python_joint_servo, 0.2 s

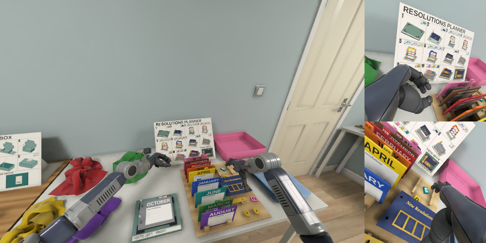R joints 69 50 -57 92 46 -79 0, 523 -397 75, 0 0 -100, 100 0 0, 96, tips 15 -36 106, 21 130 107, 4 130 108, -12 131 105, -30 123 86. L joints 21 62 -70 66 74 -32 49, 656 -55 120, 0 -83 -56, -100 1 0, 11, tips 15 -33 124, 23 -60 125, 6 -59 125, -10 -41 66, -22 -39 60. Torso joints 479. Base. Head -12 24. Camera 124 -20 615, 89 -19 -41, -21 -98 0
right.servo_j([1.210, 0.876, -0.996, 1.608, 0.804, -1.381, -0.001])
right.gripper.move(0.096)
right.move_thumb(0.015, -0.036, 0.106)
right.move_index(0.021, 0.130, 0.107)
right.move_middle(0.004, 0.130, 0.108)
right.move_ring(-0.012, 0.131, 0.105)
right.move_little(-0.030, 0.123, 0.086)
left.servo_j([0.374, 1.079, -1.230, 1.146, 1.284, -0.559, 0.850])
left.gripper.move(0.011)
left.move_thumb(0.015, -0.033, 0.124)
left.move_index(0.023, -0.060, 0.125)
left.move_middle(0.006, -0.059, 0.125)
left.move_ring(-0.010, -0.041, 0.066)
left.move_little(-0.022, -0.039, 0.060)
torso.move(0.479)
base.move(0.000, 0.000, 0.000)
head.move(-0.210, 0.420)

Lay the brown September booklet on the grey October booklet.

right.move_thumb(0.015, -0.037, 0.106)
right.move_little(-0.030, 0.125, 0.083)
left.servo_j([0.253, 1.061, -1.245, 1.060, 1.191, -0.477, 0.942])
left.move_thumb(0.015, -0.034, 0.124)
left.move_little(-0.021, -0.040, 0.059)
head.move(-0.210, 0.418)
